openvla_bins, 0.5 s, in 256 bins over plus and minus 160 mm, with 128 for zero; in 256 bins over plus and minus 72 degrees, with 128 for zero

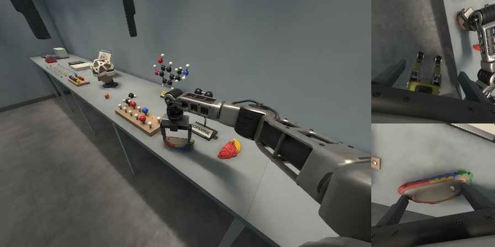R -43 70 636, 0 80 60, 99 9 -13, 110. L -144 -143 201, 0 80 60, 93 -21 29, 110. Base. Camera 486, 0 -80 -60

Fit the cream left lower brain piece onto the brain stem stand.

128 130 129 128 128 128 178 128 128 128 128 128 128 255 128 128 128
